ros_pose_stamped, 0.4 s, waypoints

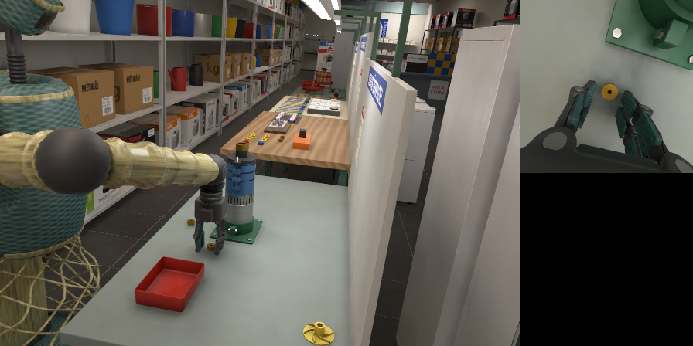R 598 105 766, 0 0 -100, 99 14 0, 45. Base. Camera 1058 -873 1359, -30 90 -32, 94 33 7
pose: {position: {x: 0.5982, y: 0.1047, z: 0.7661}, orientation: {x: 0.654, y: 0.756, z: 0.002, w: 0.001}}
gripper: {position: 0.0453}
base: {forward: 0.0000, left: 0.0000, turn_left: 0.000}

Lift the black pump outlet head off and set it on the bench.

pose: {position: {x: 0.5983, y: 0.1045, z: 0.7811}, orientation: {x: 0.654, y: 0.757, z: 0.003, w: 0.001}}
